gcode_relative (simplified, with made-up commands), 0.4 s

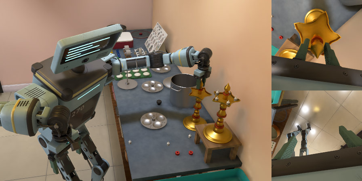R 373 -374 383, 0 0 -100, 0 -100 0, 110. L 560 561 306, 0 1 -100, 29 96 1, 38. Base. Camera 994 -837 1169, -46 71 -54, 84 55 0

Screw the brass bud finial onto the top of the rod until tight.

T2 G91 G1 X0.0 Y0.0 Z0.0 A0.2 B0.3 C-24.2 S22.3
